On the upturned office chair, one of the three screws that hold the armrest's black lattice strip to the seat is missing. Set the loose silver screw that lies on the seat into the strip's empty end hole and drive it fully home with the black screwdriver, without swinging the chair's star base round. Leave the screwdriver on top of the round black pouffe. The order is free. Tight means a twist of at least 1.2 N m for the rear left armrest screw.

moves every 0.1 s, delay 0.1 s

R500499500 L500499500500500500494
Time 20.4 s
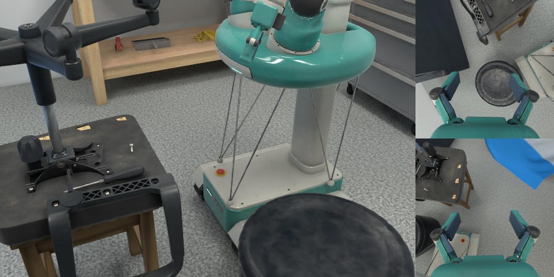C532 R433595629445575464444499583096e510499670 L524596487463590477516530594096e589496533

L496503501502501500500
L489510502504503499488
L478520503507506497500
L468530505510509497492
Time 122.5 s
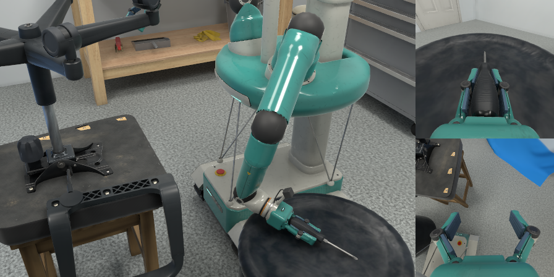C532 R432620629445575464444499583096e510524670 L577729476583529452450500413029e541643488

L501505500
L500506500
L500506500
L501505500
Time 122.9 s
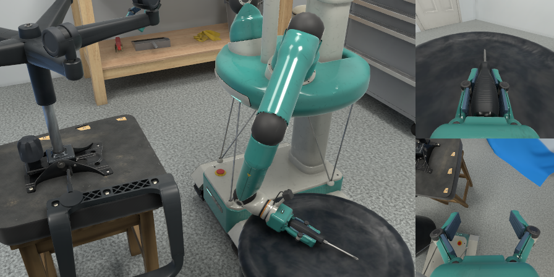C532 R432620629445575464444499583096e510524670 L577731476583529452450500413029e541645489

hold
hold
L500499500500500500500
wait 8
L500499500500500500520
hold
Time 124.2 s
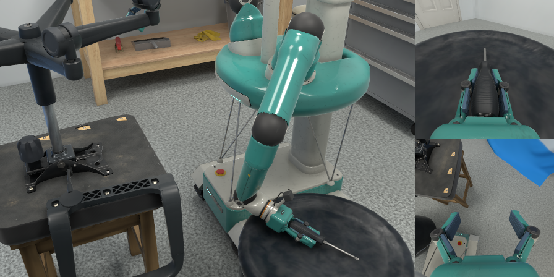C532 R432620629445575464444499583096e511524670 L577732476583530453450500413029e541645489

hold
hold
hold
hold
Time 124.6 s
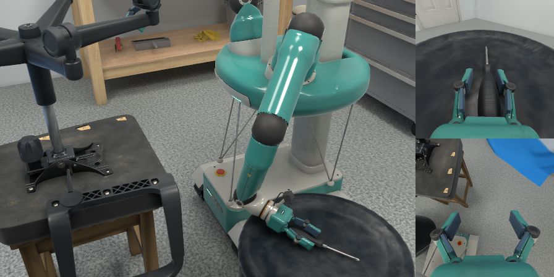C532 R432620629445575464444499583096e511524670 L577732476583530453450500413050e541645489

L500496500500500501506
L499490501
L497482502501500502511
L495474503502500503500
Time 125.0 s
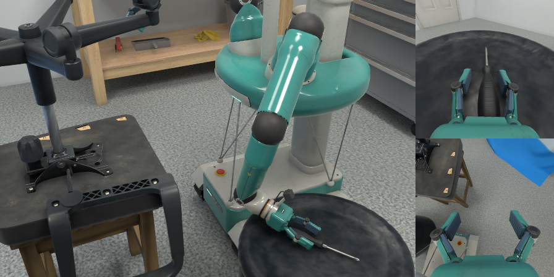C532 R432620629445575464444499583096e511524670 L577729476582531452450500413057e540640487

L494468504502500505519
L492468505505499508500
L489470506507499511525
L489472506508500513500
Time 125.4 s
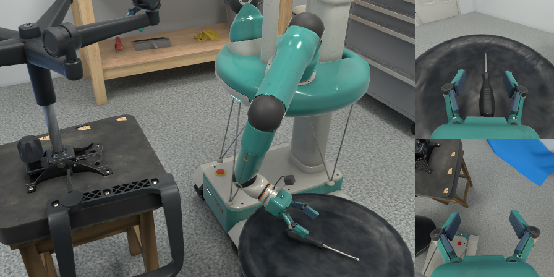C532 R432620629445575464444499583096e511524670 L573716478579542455450500413082e536621481

L490474506508500513500
L490475506507499513500
L491478506507499511500
L493484504505500508500
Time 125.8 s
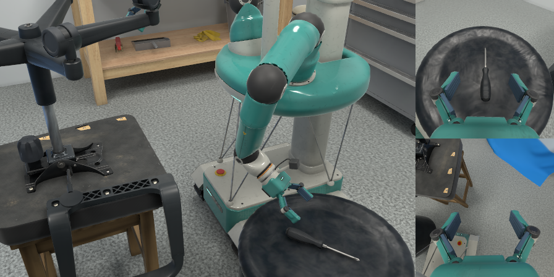C532 R432620629445575464444499583096e511524670 L568705481568561460450499413096e537601478

L496490502503500505500
hold
hold
hold
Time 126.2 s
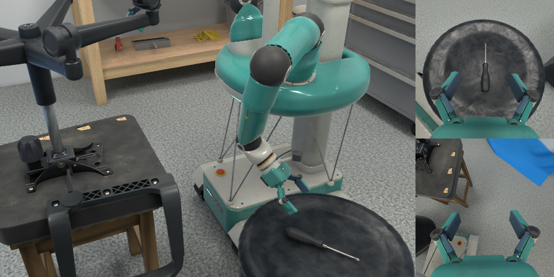C532 R432620629445575464444499583096e511524670 L567702482564567463450499413096e537596478

hold
hold
hold
hold
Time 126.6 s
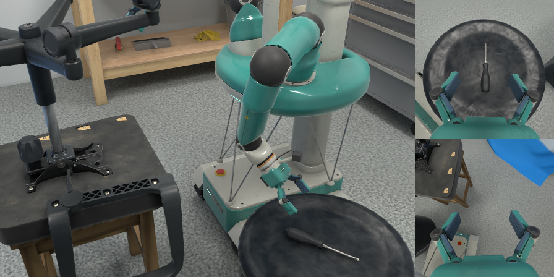C532 R432620629445575464444499583096e510524670 L567702482564567463450499413096e537596478

hold
hold
hold
hold
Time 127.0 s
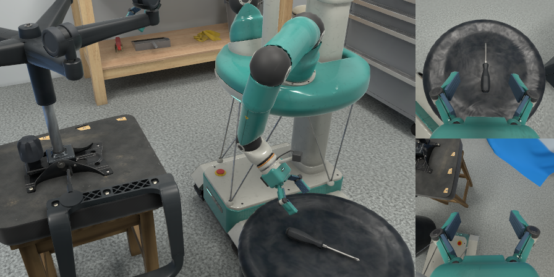C532 R432620629445575464444499583096e510524670 L567702482564567463450499413096e537596478

done
